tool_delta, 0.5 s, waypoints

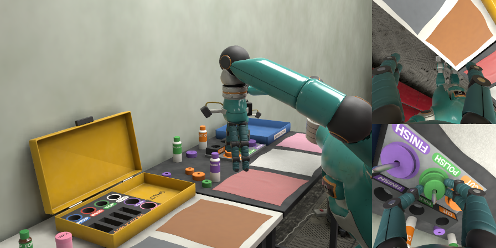R 221 547 1836, 0 100 0, 8 0 -100, 39, tips 0 -29 146, 12 27 147, -12 27 147. L 111 350 1061, 0 100 0, -9 0 100, 126, tips 0 75 145, 12 -74 147, -12 -74 147. Base. Camera 597, -1 24 97, 100 3 0

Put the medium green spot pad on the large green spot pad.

R500500501500500500519t500492500i500509500m500512500 L500500500 B500500500
